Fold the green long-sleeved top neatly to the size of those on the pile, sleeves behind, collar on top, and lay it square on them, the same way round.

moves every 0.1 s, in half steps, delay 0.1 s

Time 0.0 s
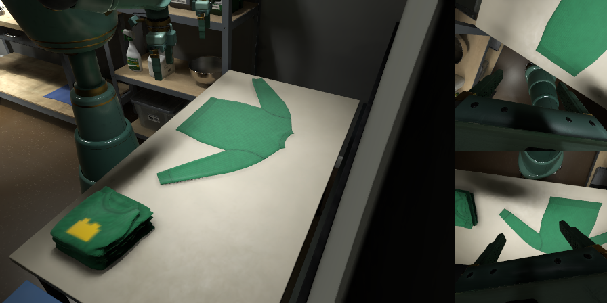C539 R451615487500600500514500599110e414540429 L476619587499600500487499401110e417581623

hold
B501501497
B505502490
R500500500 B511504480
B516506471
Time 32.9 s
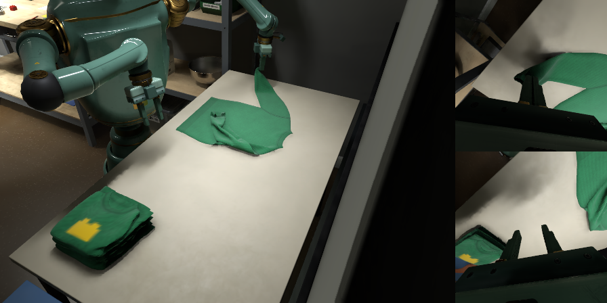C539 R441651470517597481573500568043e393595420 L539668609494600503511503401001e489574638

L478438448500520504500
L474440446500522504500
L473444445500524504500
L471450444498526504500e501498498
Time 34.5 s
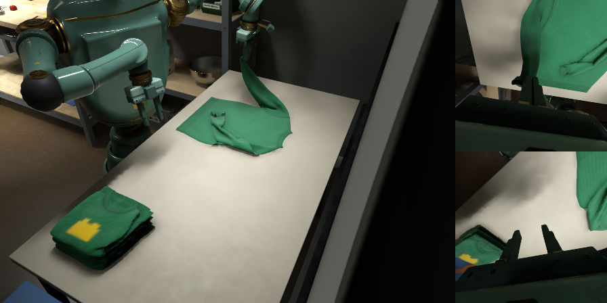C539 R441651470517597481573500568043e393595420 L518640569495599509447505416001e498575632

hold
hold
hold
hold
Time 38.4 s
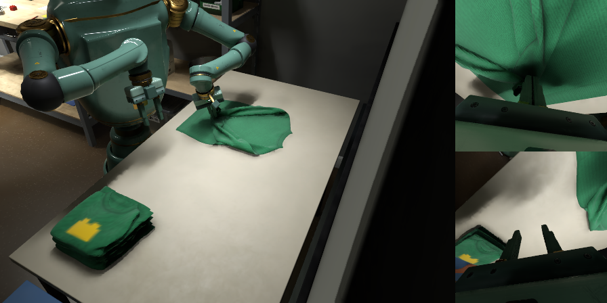C539 R441651471517597481573500568043e393595420 L486684532519594529405525481001e518627574

hold
hold
hold
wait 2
L498498499500500500510
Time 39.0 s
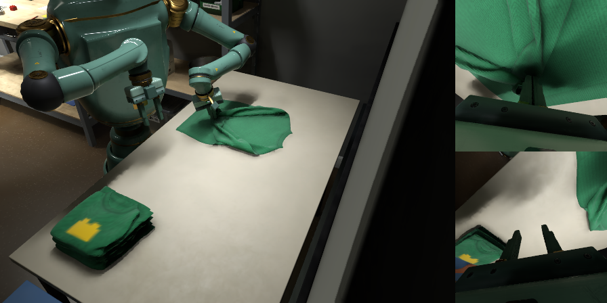C539 R441651470517597481573500568043e393595420 L486685532519594529405525481001e518628574

L498498499500500500508
hold
hold
L499500502500500500497
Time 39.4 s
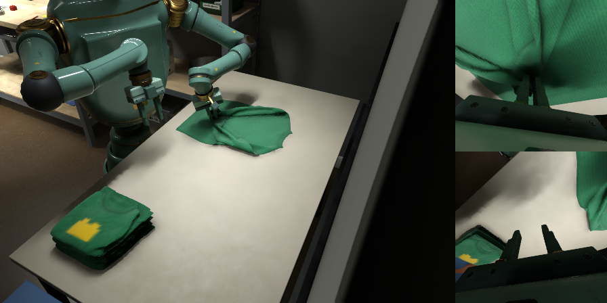C539 R441651470517597481573500568043e393595420 L486685532519594529405525481009e518628574

hold
L497498501500500500514
hold
L496496498500500500518
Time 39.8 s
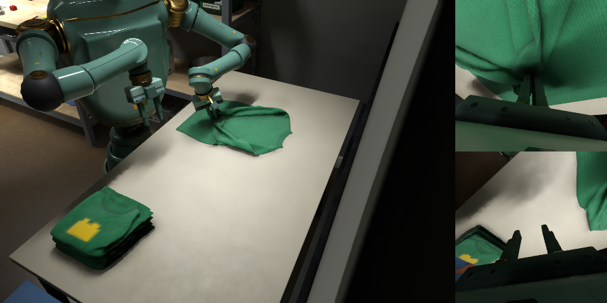C539 R441651470517597481573500568043e393595420 L486685532519594529405525481017e518628574

L496494498
L496488498500500500503
L495478497
L493468496
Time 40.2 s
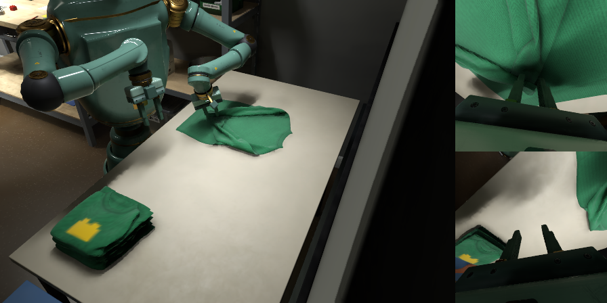C539 R441651470517597481573500568043e393595420 L485683531519594529405525481027e519627573

L494462494
L495460493497496501504
L497462489491490500500
L502464488485482499500
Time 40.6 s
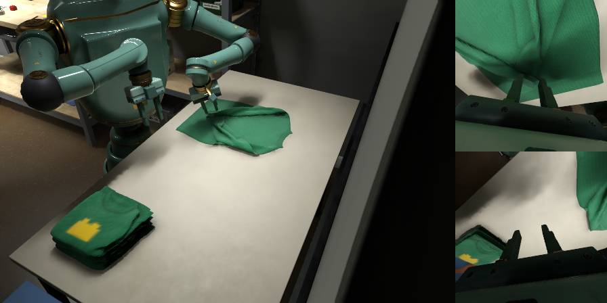C539 R441651470517597481573500568043e393595420 L484675530518594528405525479031e521621569

L508466484483476498500e506484514
L515466481481474497500
L518466478480474496500
L522468475479476498504
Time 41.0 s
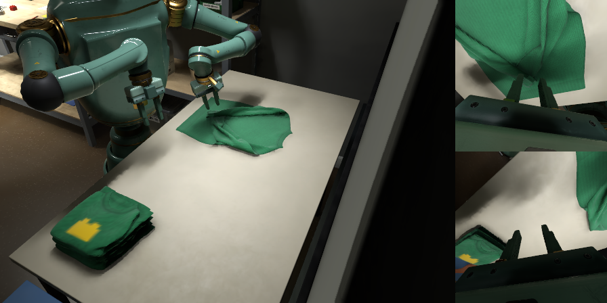C539 R441651471517597481573500568043e393595420 L486668526516597518411523460031e523617572

L523468474479476498500
L522470475481474497500
L521472477483474498500
L519474481484474500500
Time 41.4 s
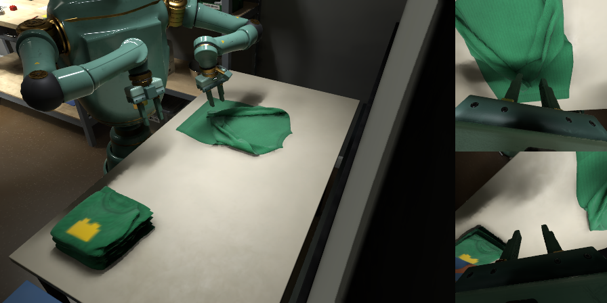C539 R441651471517597481573500568043e393595420 L491662521516598507421517441035e524613575

L520474483486474501500
L520476483487476502503
L519476481489476503500
L519476481489474503500e502494505
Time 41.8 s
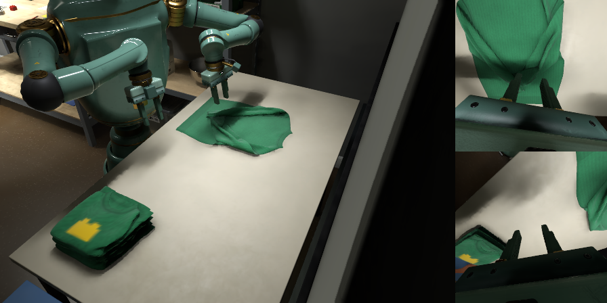C539 R441651471517597481573500568043e393595420 L495657517514599500433510426038e525610578

L521478482490474502500
L521482482490474502500
L521482482487474502500
L516484486490480502500
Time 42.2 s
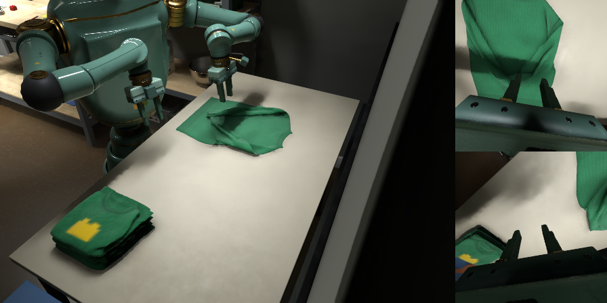C539 R441651470517597481573500568043e393595420 L500653513513599496448503414038e525608579

hold
hold
hold
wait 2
B498504500
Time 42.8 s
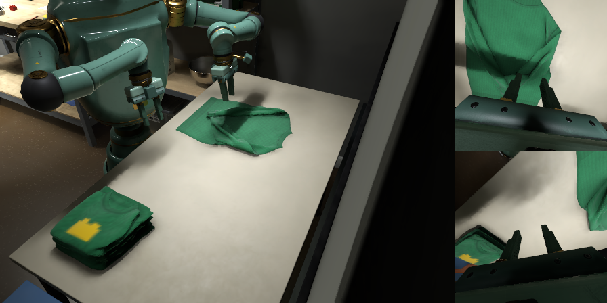C539 R441651470517597481573500568043e393595420 L501651511513599494454500411038e525607580

B496511500
B493519499
B490526499
B487532499
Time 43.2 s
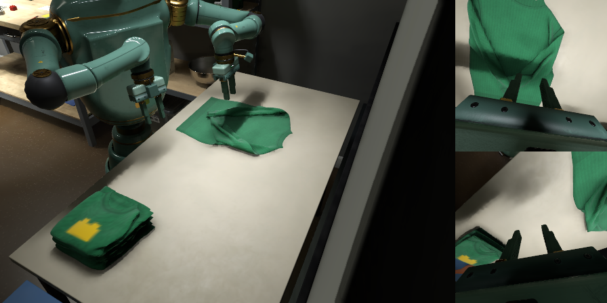C539 R443651474517597481573500568043e394595424 L503651515513599494454500411038e527607583

B485538499
B484542499
B483545499
B482546499
